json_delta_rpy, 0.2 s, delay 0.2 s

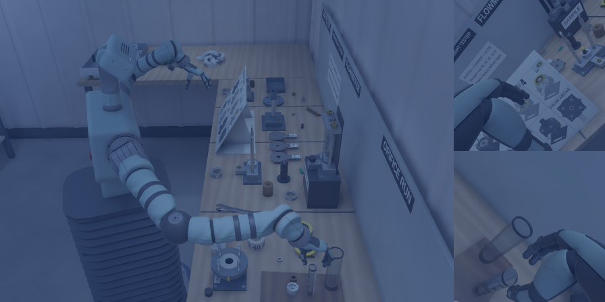R 505 -626 163, 0 1 -100, 94 -34 -1, 42, tips 13 12 104, 20 66 105, 6 67 105. L 399 346 308, 0 0 -100, -94 34 0, 81, tips 13 10 103, 18 -89 104, 3 -90 105. Base. Camera 51 -1377 1148, 22 80 -56, 96 -29 -4

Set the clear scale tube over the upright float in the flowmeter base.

{"right": {"position": {"x": -0.9, "y": 1.5, "z": -3.1}, "rotation": {"roll": 0.0, "pitch": 0.1, "yaw": -1.1}}}
